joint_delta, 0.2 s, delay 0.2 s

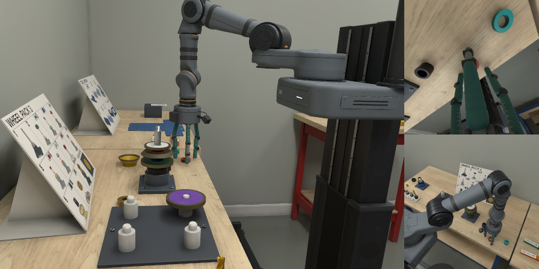R joints 44 -3 64 118 1 -2 -41, 400 -308 19, 0 0 -100, 0 -100 0, 73. Torso joints 935. Base. Camera 535 909 403, -15 -96 -23, -99 15 4

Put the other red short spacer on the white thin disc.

R498504504500486494515483 B500500500
